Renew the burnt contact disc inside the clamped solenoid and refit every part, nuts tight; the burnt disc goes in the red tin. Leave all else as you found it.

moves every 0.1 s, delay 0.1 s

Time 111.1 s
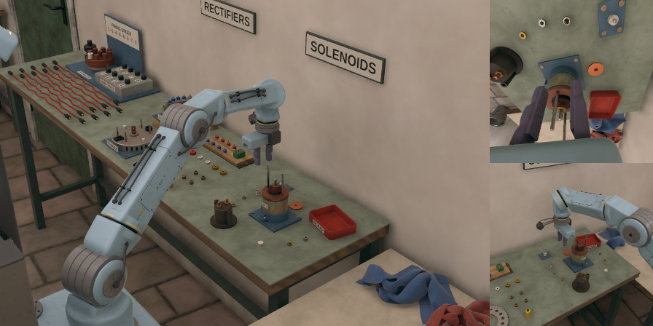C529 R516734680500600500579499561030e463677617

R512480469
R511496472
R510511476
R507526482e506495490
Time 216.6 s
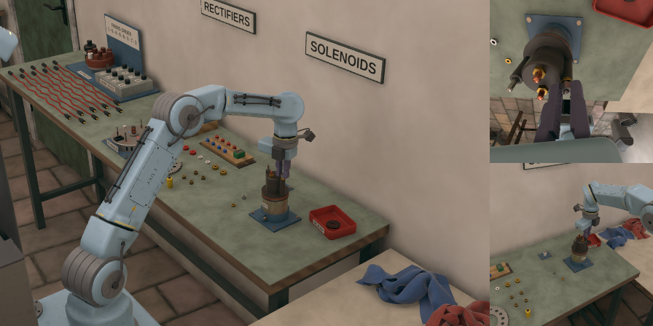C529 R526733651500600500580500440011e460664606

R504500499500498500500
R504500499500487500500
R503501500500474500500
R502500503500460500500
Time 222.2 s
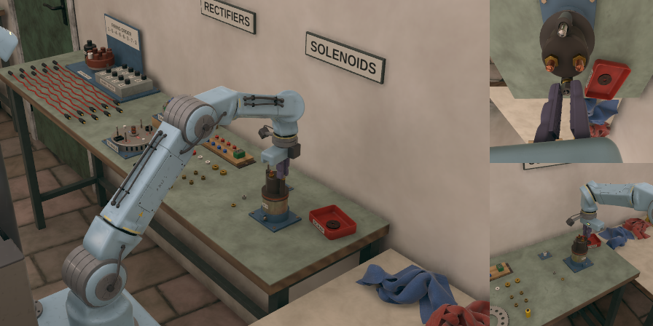C529 R526733653499600500573500568011e468664599

R502501497500556499500
R501501497500555500500
R500501497500555500500e493500506
R500500497499550500500
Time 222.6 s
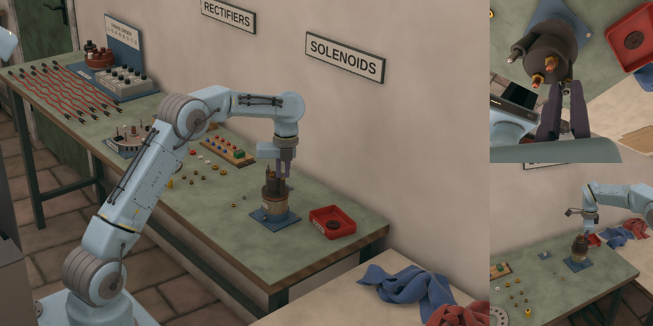C529 R526733652500600500600500491011e464664603

R499500498499542500500
R499500499500529500500
R500500499500514499500
hold
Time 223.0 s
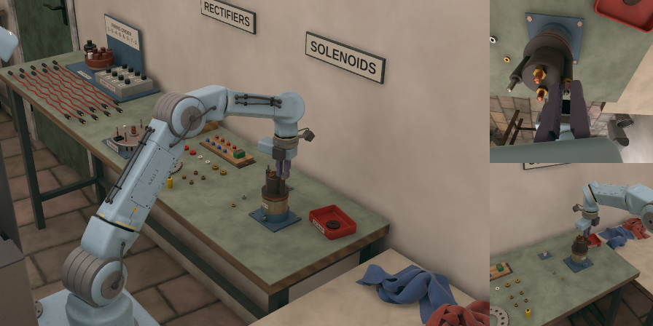C529 R526733652500600500581500441011e461665605

R500500500500500500500
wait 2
R501500499500500500511
R503500498500498500500
R504500498500488500500
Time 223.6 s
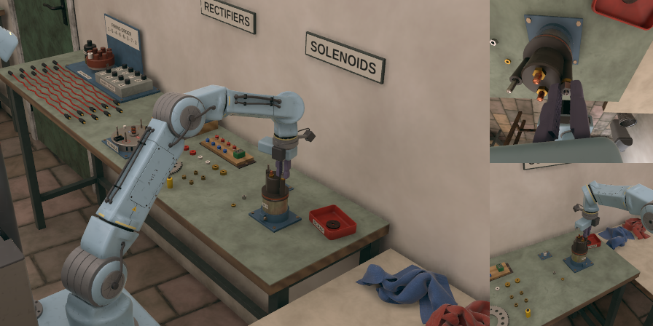C529 R526733651500600500581500441016e461665605

R503501501500475500500
R502500503500461500500
R501500505500450501500
R500500505500445501500
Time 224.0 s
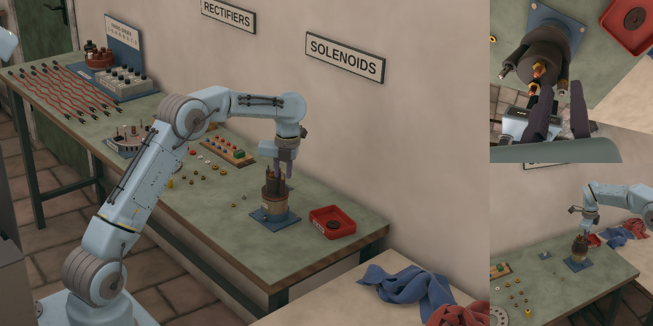C529 R527733652500600500598500482022e463665604

R499501505500445500500
R498500505500445500500
R497500504500445500500
R497500503500445501500
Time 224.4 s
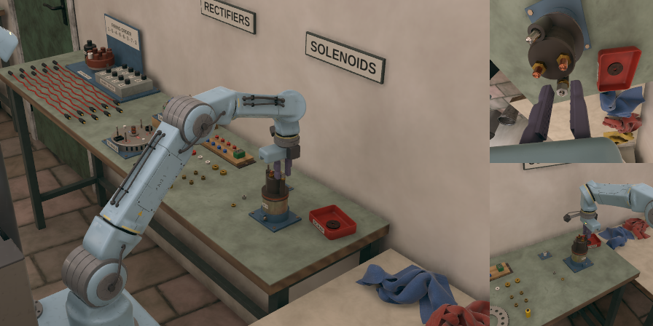C529 R527733654500600500580500560022e467666601

R496500503500444501500e510500490
R495500502500446500500
R495500501500444500500
R495500500500444500500
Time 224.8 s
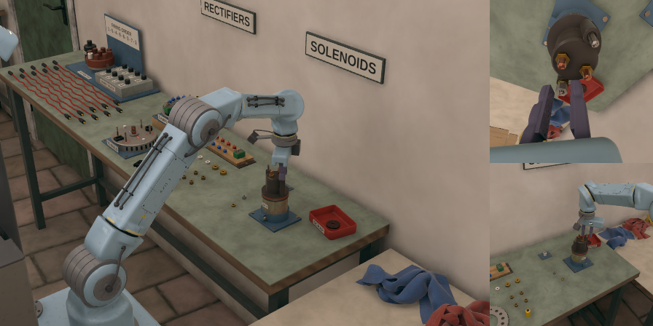C529 R525733655500600500510500600022e471665597

R495501499500445500500
R495500497500445500500
R495500497500444501500
R497500496500445501500
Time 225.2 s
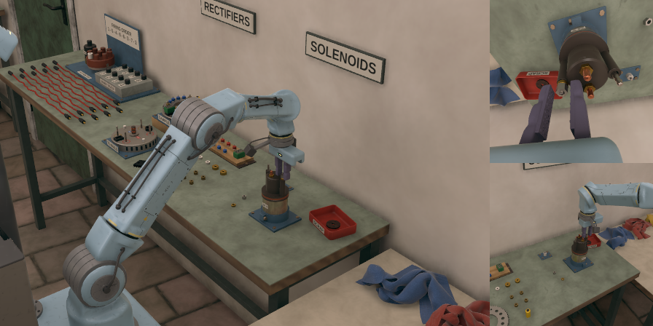C529 R523733654500600500433500575022e473664593

R498500495500446500500
R498499495500446500500e509501487
R500500495500447500500
R501501495500447501500
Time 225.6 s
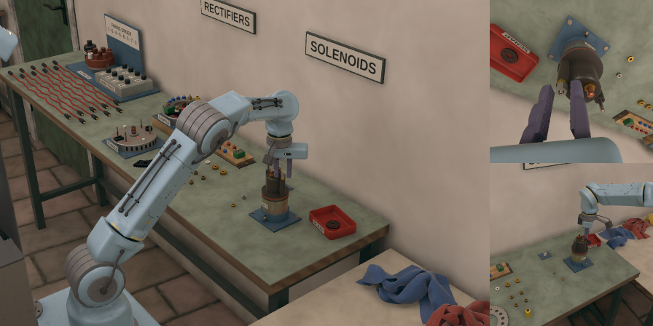C529 R522733653500600500400500504022e476664588

R501500496500446501500
R502500496500448500500
R503500496501447500500
R504500497501449501500
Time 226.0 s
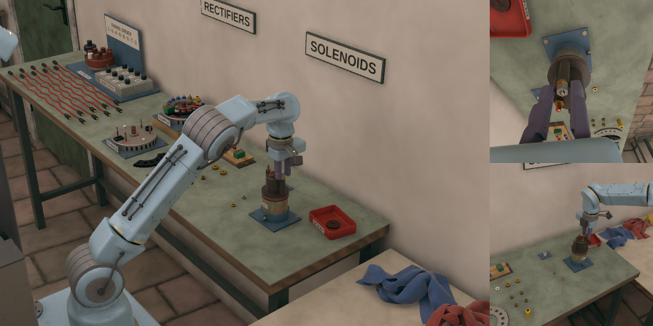C529 R523733650500600500428500431022e479666584

R504500498500454500500
R503500499500461500500
R502500499500475500500
R502500499500488500500
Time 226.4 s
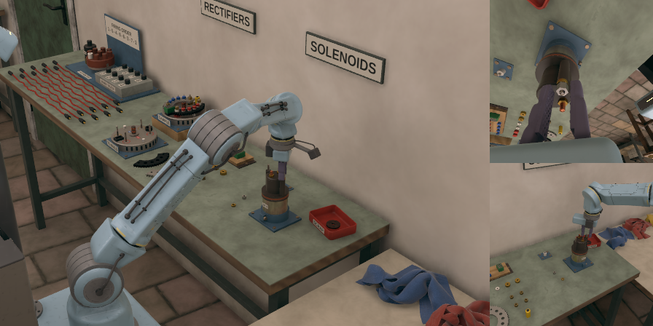C529 R524733650500600500482500402022e482667581

hold
hold
hold
R500500503500500500478
R500499505500502500500
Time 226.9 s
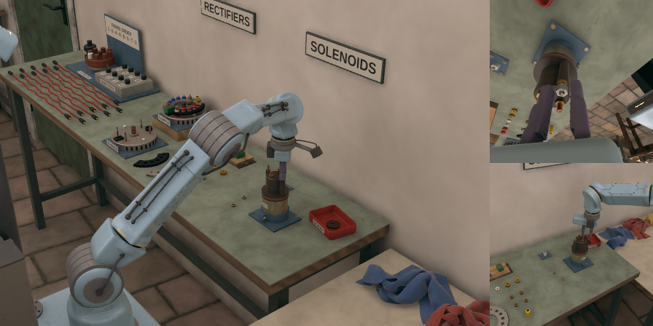C529 R525733650500600500488500401022e483668581

R500500504500512500500e502503503
R499500502500524500500
R499500501500536500500
R498500501500546500500
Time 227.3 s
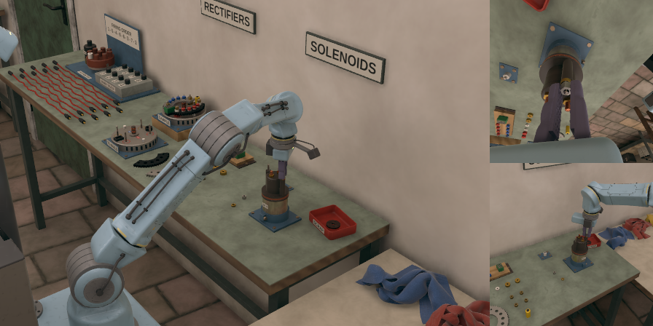C529 R524733651500600500464500407011e483668582

R499500502500550500500
R499500502500551500500
R499500502500551499500
R499500503499552499500
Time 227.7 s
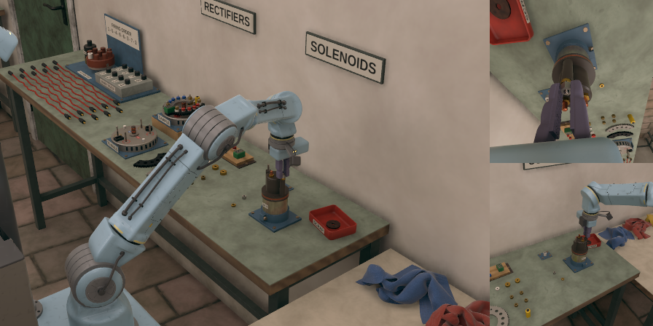C529 R524733652500600501410500456011e479666585

R500500503499552500500e494499508
R500500503500552500500
R501500503500555500500
R501500503500555500500
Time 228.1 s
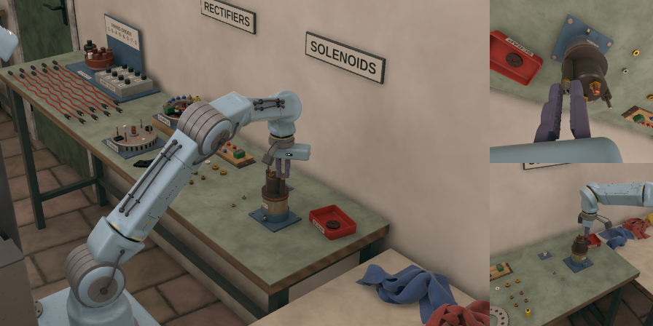C529 R524733653500600500406500533011e476665588

R502500502500553500500
R502500502499553500500
R502500501499554500500
R503500501499555499500
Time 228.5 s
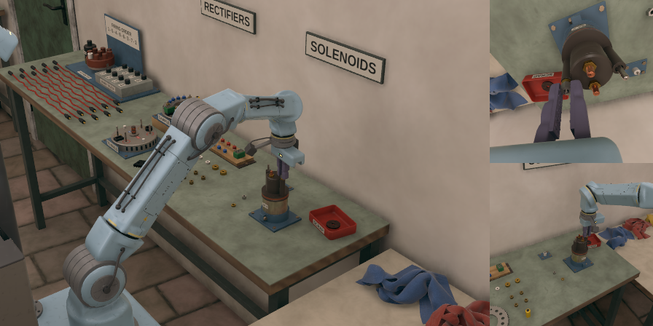C529 R524733654500600500459500591011e473665593

R503500500500553499500e495500507
R503500500500554499500
R502500500500553500500
R502500499500555500500
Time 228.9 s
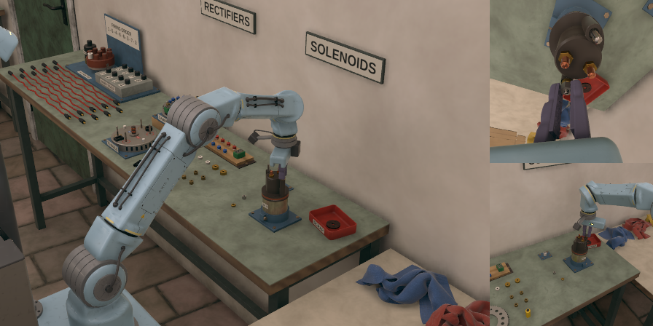C529 R525733654500600500538500593011e470664596

R502500499500550500500
R501500499500546500500
R501500499500539500500
R501500499500530500500
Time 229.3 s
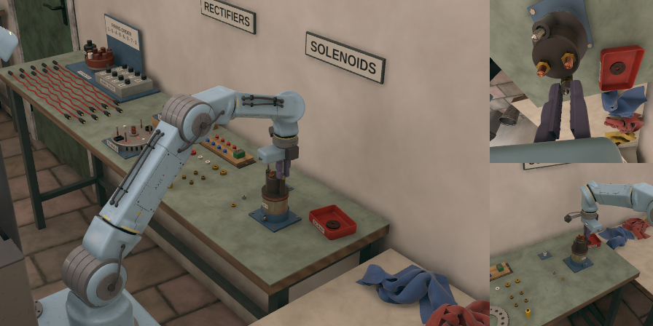C529 R526733653500600500590500544011e467664600

R501500499500524500500
R500500500500520500500
R500500500500517500500
R500500500500514500500
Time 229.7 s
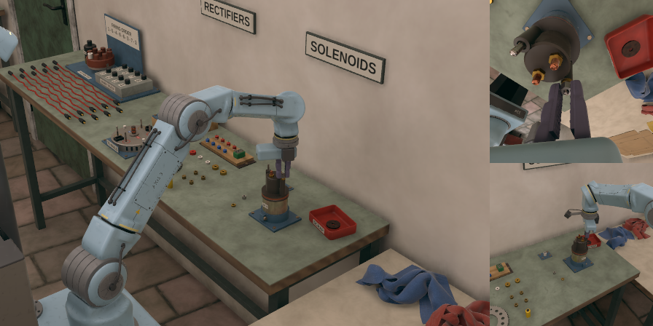C529 R526733653500600500599500511011e465664602

R500500500500509500500
hold
hold
R500500500500501500511
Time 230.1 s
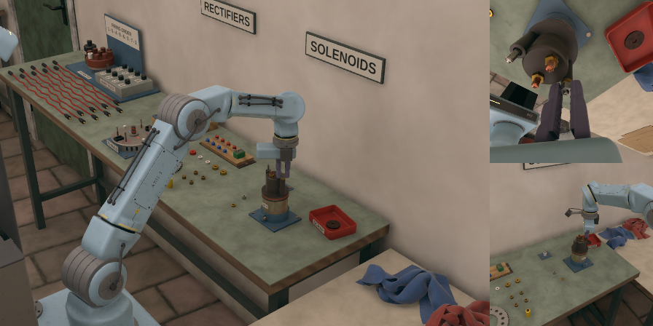C529 R526733652500600500600500501011e464664602

hold
R500500500500500500500
hold
R500497501
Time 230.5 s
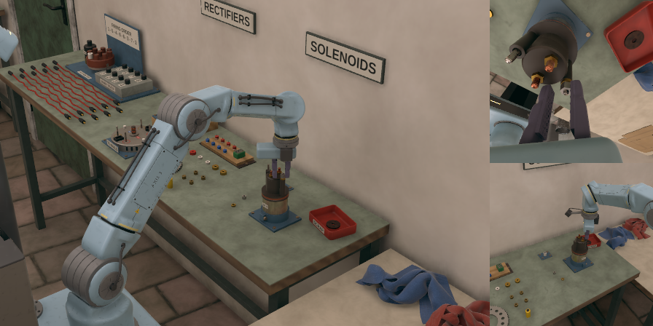C529 R526733652500600500600500500022e464664602

R501489501500498500500
R499480502500495500500
R493475506500492500500
R484479512500489500500e494494498
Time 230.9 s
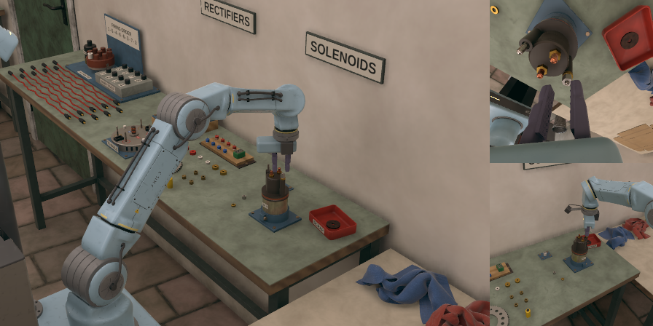C529 R526727653500600500600500505022e464664602

R474489518500486500500
R469500521500484500500
R467510523500483500500
R468518522500482500500
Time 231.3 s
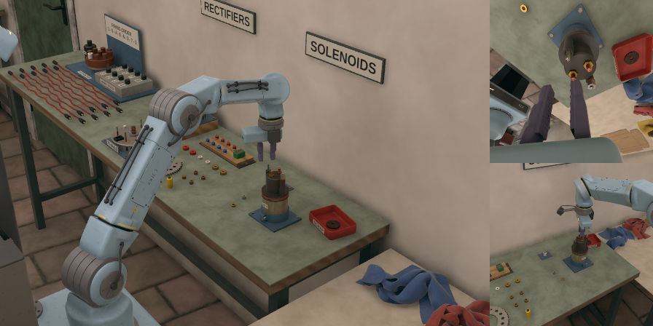C529 R515724661500600500596500527022e459661602

R470523520500482500500
R473526519500483500500
R476530517500483500500
R478533515500482500500
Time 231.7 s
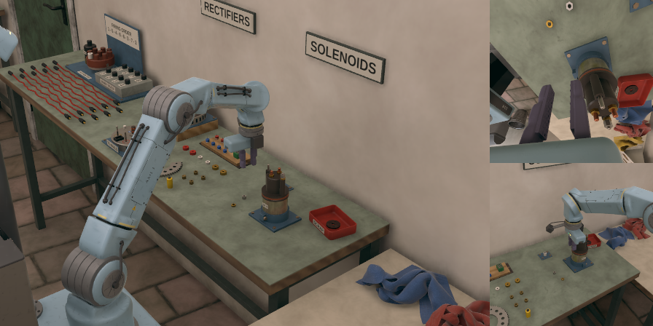C529 R502734670500600500586500551022e455661606

R479536513500482500500
R482537512500483501500
R486540510500483501500
R490539507500485500500
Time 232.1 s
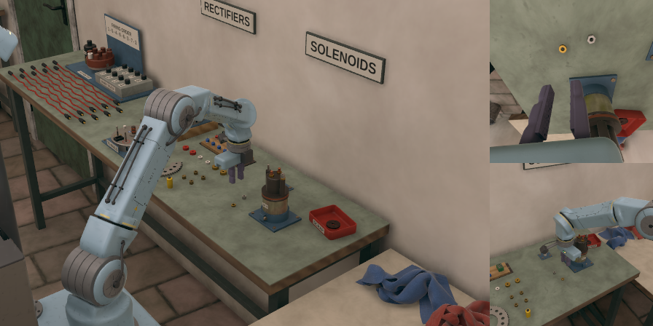C529 R494750676500600500570500572022e455665611

R494532504500489500500
R497524502500492500500
R500515500
R500509499500499500500e505504500
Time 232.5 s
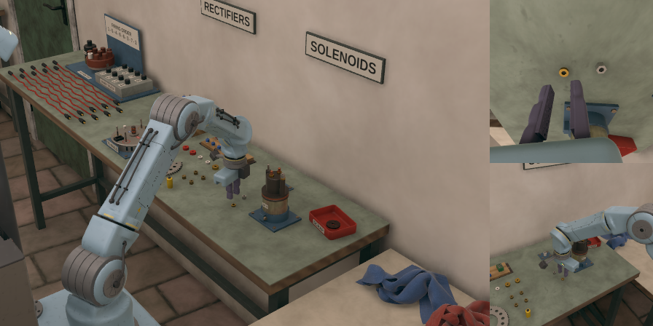C529 R492763677500600500557500582022e457671615

hold
R500501500
hold
hold
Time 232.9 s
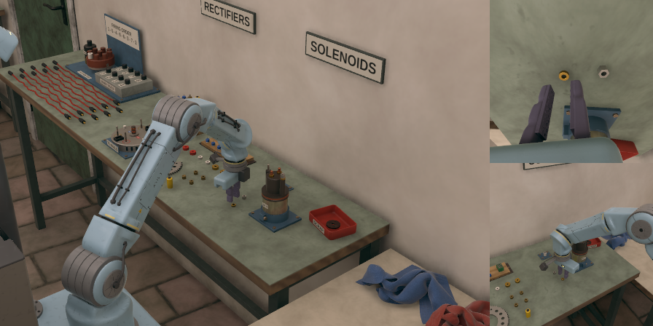C529 R492765677500600500557500582022e459672615

R500506500
R500511500
R500512500
R499509500
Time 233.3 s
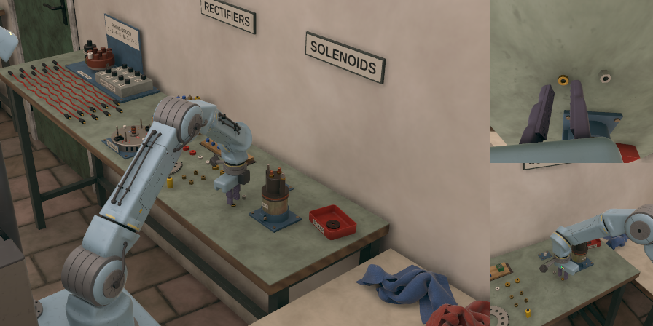C529 R492768677500600500557500582022e459673616

R499507499
R499505499
R499502499
hold
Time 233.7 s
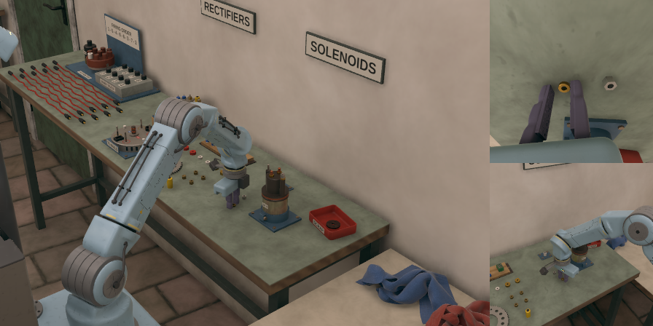C529 R491770677500600500557500582022e459674617

R500500500
hold
R500500500500500500487
hold
hold
